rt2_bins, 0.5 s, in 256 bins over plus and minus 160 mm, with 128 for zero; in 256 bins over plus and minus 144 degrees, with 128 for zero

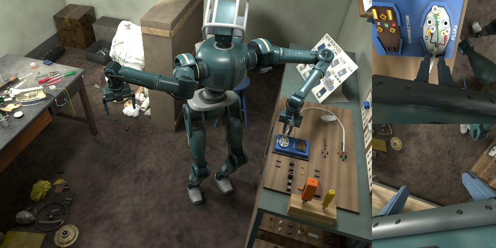R 164 -571 346, 0 0 -100, 0 100 0, 110. L 357 253 83, 1 0 -100, -76 -64 -1, 17. Base. Camera 1252 -659 1253, -68 25 -69, 35 94 0

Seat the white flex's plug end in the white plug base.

0 128 128 128 128 128 128 0 129 128 120 128 128 128 217 128 128 128
